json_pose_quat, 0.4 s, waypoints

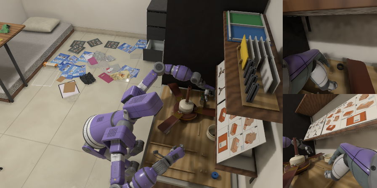R 494 -144 930, 3 82 -57, 85 28 44, 11, tips 15 28 124, 15 65 125, 7 44 74, -10 40 66. L 700 361 895, 26 -45 -85, -87 -49 0, 33, tips 14 -14 124, 15 -80 125, 6 -44 74, -10 -41 66. Base. Camera 454 -946 2181, -17 69 -71, 97 23 -1
{"right": {"position": [0.494, -0.144, 0.930], "rotation": [0.213, -0.440, -0.770, -0.411], "gripper": 0.011, "thumb": [0.015, 0.028, 0.124], "index": [0.015, 0.065, 0.125], "middle": [0.007, 0.044, 0.074], "ring": [-0.010, 0.040, 0.066]}, "left": {"position": [0.700, 0.361, 0.895], "rotation": [0.135, 0.831, -0.487, 0.233], "gripper": 0.033, "thumb": [0.014, -0.014, 0.124], "index": [0.015, -0.080, 0.125], "middle": [0.006, -0.044, 0.074], "ring": [-0.010, -0.041, 0.066]}, "base": [0.000, 0.000, 0.000]}

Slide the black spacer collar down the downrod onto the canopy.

{"right": {"rotation": [0.213, -0.440, -0.769, -0.411], "ring": [-0.010, 0.041, 0.065]}, "left": {"position": [0.789, 0.355, 0.826], "rotation": [0.134, 0.832, -0.491, 0.222], "thumb": [0.015, -0.013, 0.124], "index": [0.015, -0.081, 0.125], "ring": [-0.010, -0.041, 0.065]}}
